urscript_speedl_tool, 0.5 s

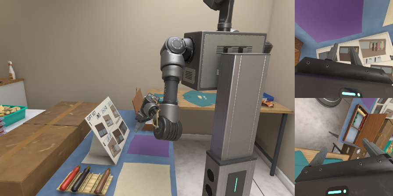R 395 181 1651, -38 89 -25, -74 -45 -50, 110. L -50 501 1067, -38 92 10, -55 -14 -82, 37. Base. Camera 622, 0 27 96, 100 -1 0

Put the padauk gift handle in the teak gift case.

speedl(in_tool([0.000, 0.000, 0.000, 0.00, 0.00, 0.00]), a=5) # right
rq_move(0) # right
speedl(in_tool([0.036, 0.243, 0.010, -0.36, 0.03, 0.32]), a=5) # left
rq_move(170) # left
set_base([0.000, 0.000, 0.000])
